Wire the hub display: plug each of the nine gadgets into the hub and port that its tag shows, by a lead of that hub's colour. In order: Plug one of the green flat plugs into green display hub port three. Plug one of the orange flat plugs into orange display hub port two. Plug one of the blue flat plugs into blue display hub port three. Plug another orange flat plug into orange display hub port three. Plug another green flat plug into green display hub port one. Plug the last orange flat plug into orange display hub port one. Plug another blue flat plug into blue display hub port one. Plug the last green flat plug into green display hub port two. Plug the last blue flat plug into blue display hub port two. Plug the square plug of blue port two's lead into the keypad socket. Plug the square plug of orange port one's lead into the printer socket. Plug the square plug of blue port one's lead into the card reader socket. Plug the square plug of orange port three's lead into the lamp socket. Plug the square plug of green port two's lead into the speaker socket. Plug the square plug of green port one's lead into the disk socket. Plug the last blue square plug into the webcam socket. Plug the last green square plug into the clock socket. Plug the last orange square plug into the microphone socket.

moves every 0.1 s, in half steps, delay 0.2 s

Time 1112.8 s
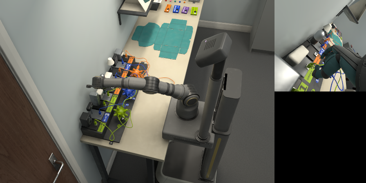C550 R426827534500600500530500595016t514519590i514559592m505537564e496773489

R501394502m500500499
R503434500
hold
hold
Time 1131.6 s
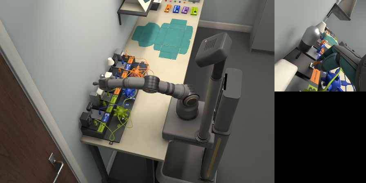C550 R432839552494598518540486590002t511529605i513549606m506538553e496772491

R496500505479500485500
R498500504
hold
hold
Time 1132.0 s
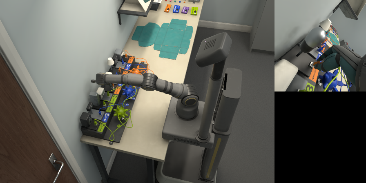C550 R431839552503600504540495592002t511529605i513549606m506538553e493775498

hold
hold
R502498499505500504500
R505496496514500509500
R506496495527500517500
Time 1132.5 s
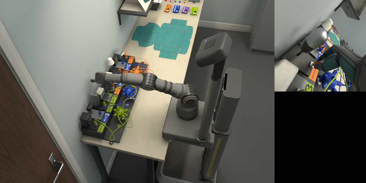C550 R431839552504600502539497592002t511529605i513549606m506538553e493776499

R508498494536500523500
R505500496530502520500
R503502498
R501504502
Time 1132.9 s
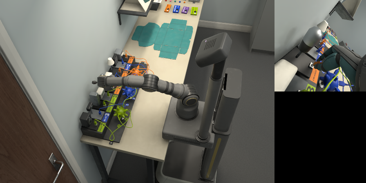C550 R432839552496599516540487591002t511529605i513549606m506538553e495773493

R501504502504500502500
hold
hold
hold
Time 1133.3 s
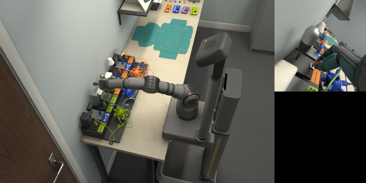C550 R432839552492597521541484590002t511529605i513549606m506538553e496772490

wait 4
R500502500499500498500
R502502499495500496500
R500502503484498492500
R499500506472498488500t503511497i502490497
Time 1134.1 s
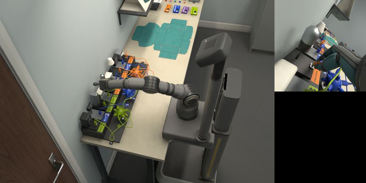C550 R432839552492597521541484590002t511529605i513549606m506538553e496772490

R494500509465498483500t503512496i502488496
R494502509467500482500t502514495i502487495
R495502506477500485500t502516494i502485494
Rt502513495i502487495
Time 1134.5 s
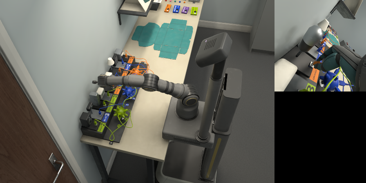C550 R432839552498600508540493591002t512529605i514549606m506538553e495773494

Rt502515495i502485494
Rt503517494i503484493
Rt503515495i503485494
Rt503517494i503484494
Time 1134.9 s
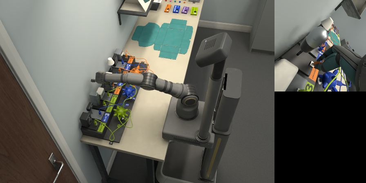C550 R432839552504600501540498592002t511529605i513549606m506538553e493776499

Rt503518493i502482493
hold
Rt503518494
hold
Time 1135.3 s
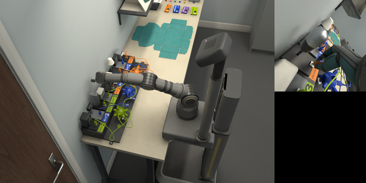C550 R432839552504600501540498592001t511530604i515549606m506538553e493776499

hold
R498502501499500498500t503519493i501481492
R498502504496500498500
R498504504495500496500
R496504505493498497500
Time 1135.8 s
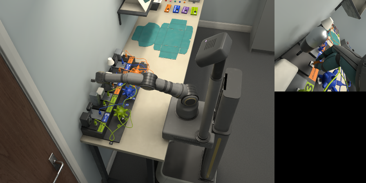C550 R432839552504600500540498592001t511530605i518548606m506538553e493776499

R496506505493498497500
R496506505493500497500
R496508505494502499500
R496508505496502501500
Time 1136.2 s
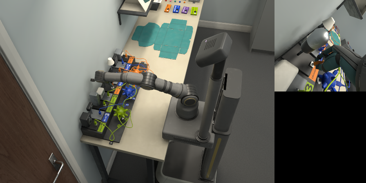C550 R431839553505600497539500592000t507531604i520545605m506538553e493777501

hold
hold
hold
hold
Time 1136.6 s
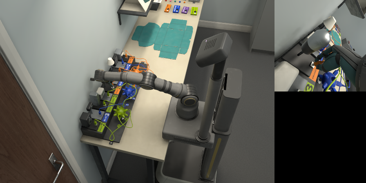C550 R431839553505600495540502592000t505531604i520544605m506538553e492778502

hold
Rt509516495i496488495
Rt509514496i496490496
Rt509513497i497490496
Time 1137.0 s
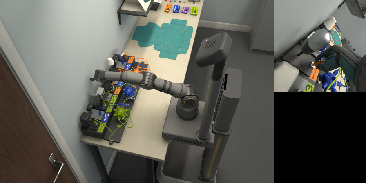C550 R431840553505600495540503592000t505531604i520544605m506538553e492778502

R501504502
Rt509513497
R502502499i501489496
hold
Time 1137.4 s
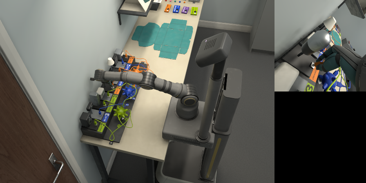C550 R431839554505600495540502592000t505530604i514546606m506538553e492778502

Rt509513497
R500504500i501489496
hold
hold
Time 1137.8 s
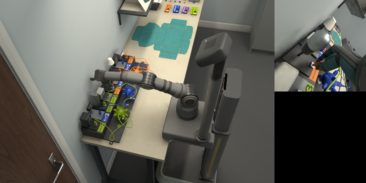C550 R431839553505600495540502592001t506529605i514547606m506538553e492778502

Ri502489496
Rt506513496
hold
hold
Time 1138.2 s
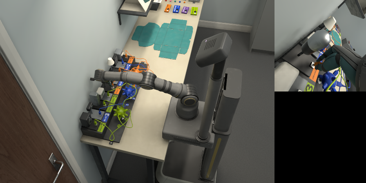C550 R431839553505600495540503592002t508528605i514547606m506538553e492778502

hold
R501502502501504504500
R503502500502508506500
R503500500501512509500
R504500499501514509500
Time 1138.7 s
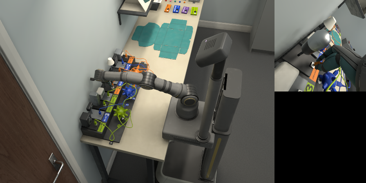C550 R431839553505600495540503592002t508529605i514548606m506538553e492778502

R504500499501514509500
R504502499501514509500
R503502500502512506500
R503502500501508504500
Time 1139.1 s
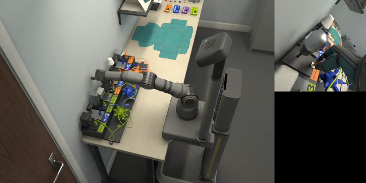C550 R431839553500600496546504589002t508529605i514548606m506538553e493777501

hold
hold
R500502500500502500500
hold
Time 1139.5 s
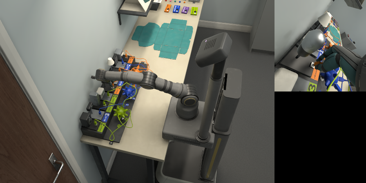C550 R431839553497600497550504586002t508529605i514548606m506538553e493776501

hold
hold
R498500501500502500500
R500500503500506500500
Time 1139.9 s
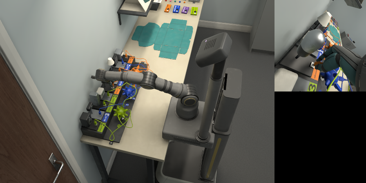C550 R432839553497600497551504586002t508529605i514548606m506538553e493776501

R500502503500508500500
R502502503501508502500
R501502502500508503500
R501502502
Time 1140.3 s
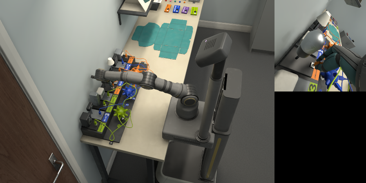C550 R431839553497600497554504584002t508529605i514548606m506538553e493777502

R498502501500504500500
R498504501502502499500
hold
hold
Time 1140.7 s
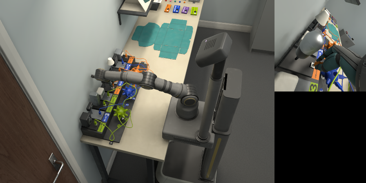C550 R431839554496600497556505583002t508529605i514548606m506538553e492777502

hold
R498502501500498500500
Rt505512497i501489496
R497502500502496499500
Ri501490496
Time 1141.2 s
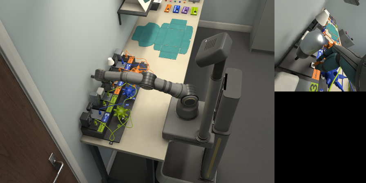C550 R431840554496600498556504583002t508529605i514548606m506538553e492778502

R497502500502496499500
R496502501
R497502502500496500500
R497504502
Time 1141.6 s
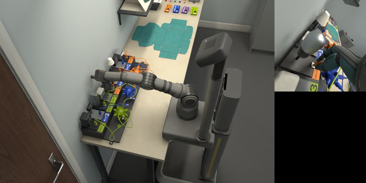C550 R431840553496600499555503584002t508529605i514548606m506538553e492778501

hold
R498502501500498500500
hold
hold
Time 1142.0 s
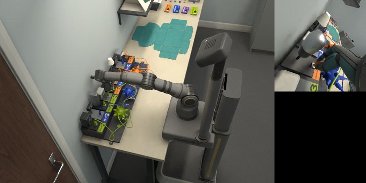C550 R431840553497600498553503584002t508529605i513548606m506538553e492778501

R498504501t506513496i502488496
R498504501501500502500t506514496i502486496
R498506501i502486495
R498506501502500503500t506514496
R498508501502502503500
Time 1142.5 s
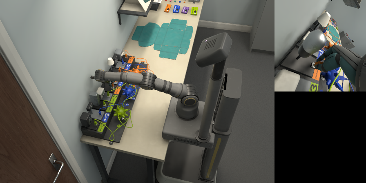C550 R431840553496600499553503585001t508529605i513549606m506538553e492778501

hold
R498508501501502502500
R497508502501502502500
hold
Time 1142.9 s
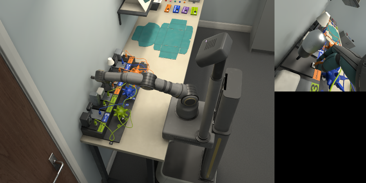C550 R431840553495600500554503584001t508529605i513548606m506538553e492777501

hold
hold
R498508501500498500500t506515496
R497508502501496502500t506516495i503485494
R498508504501494502500
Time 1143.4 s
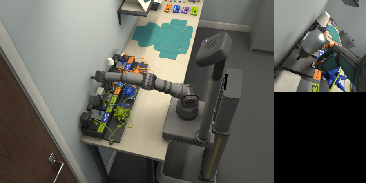C550 R431840553494600500554503584001t508529605i513548606m506538553e492778501

R496508505501494502500
hold
R495508504500502503500
R497508502500506503500
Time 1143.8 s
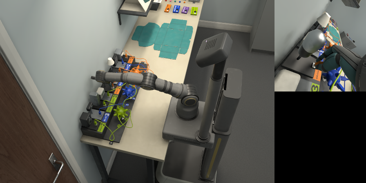C550 R430840554494600501552502585001t507530605i515548606m506538553e493777500

R497508502501506504500
R497508502501502502500
R497510502501498502500
hold
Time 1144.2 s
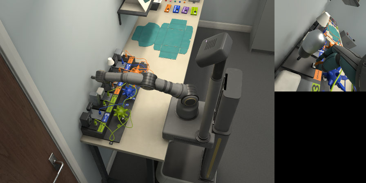C550 R430840554493600501554503584000t507530604i515548606m506538553e493777500

hold
R495508504500498500500
hold
hold
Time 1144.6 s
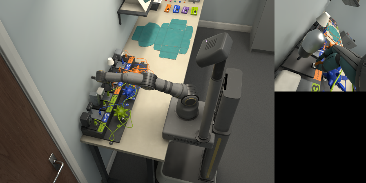C550 R430840553492600501553503585000t507530604i515548606m506538553e493777500

hold
R498508504
R498506504498500501500t507513497i501488496
R498504504498498504500t507512497i500489496
R500504503499498508500t507511497
